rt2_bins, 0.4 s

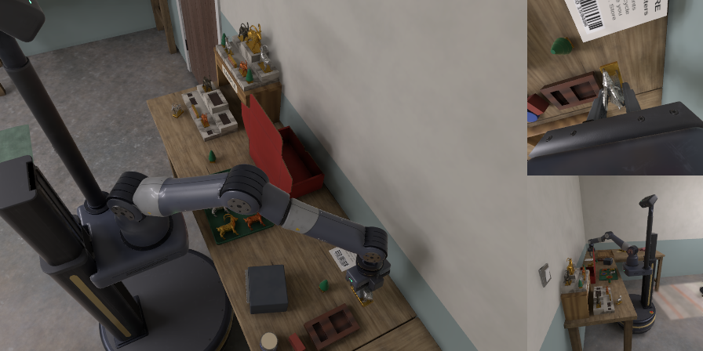R 571 -458 101, 6 -17 -98, 100 3 6, 29. Base. Camera 122 -691 1147, 27 55 -79, 91 -42 2

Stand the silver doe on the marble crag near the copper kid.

0 92 189 175 128 127 128 255 128 128 128
